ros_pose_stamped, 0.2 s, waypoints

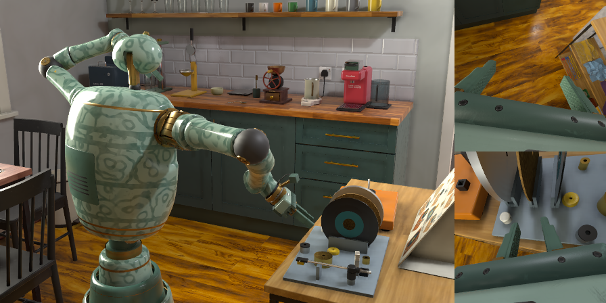R 339 -538 68, 48 -61 -64, -78 -62 0, 36. L 410 320 442, 66 -16 -73, -24 -97 -1, 110. Base. Camera -886 -1412 724, 68 68 -28, 71 -71 -1
right_pose: {position: {x: 0.3391, y: -0.5376, z: 0.0683}, orientation: {x: 0.815, y: -0.393, z: 0.382, w: 0.187}}
right_gripper: {position: 0.0357}
left_pose: {position: {x: 0.4102, y: 0.3205, z: 0.4420}, orientation: {x: 0.924, y: -0.112, z: 0.364, w: 0.041}}
left_gripper: {position: 0.1100}
base: {forward: 0.0000, left: 0.0000, turn_left: 0.000}

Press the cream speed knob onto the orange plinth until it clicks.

right_pose: {position: {x: 0.3422, y: -0.5358, z: 0.0666}, orientation: {x: 0.815, y: -0.393, z: 0.382, w: 0.187}}
left_pose: {position: {x: 0.4104, y: 0.3205, z: 0.4420}, orientation: {x: 0.924, y: -0.112, z: 0.364, w: 0.041}}
